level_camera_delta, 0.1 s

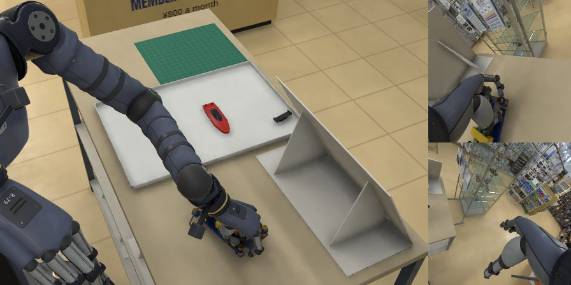R -190 542 341, 0 100 0, 90 0 -43, 96, tips 15 -12 123, 21 106 124, 4 106 125, -13 107 122, -28 104 102. L 63 966 646, 0 100 0, -99 0 12, 1, tips 8 -35 106, 28 -57 107, 7 -45 70, -10 -42 63, -21 -40 56. Base. Camera 1010, 0 70 71, 100 0 0

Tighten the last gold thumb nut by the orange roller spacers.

R500500500t500500500 L500500500500500500505t508503500i493495500m500500499r500500500l500500500 B500500500
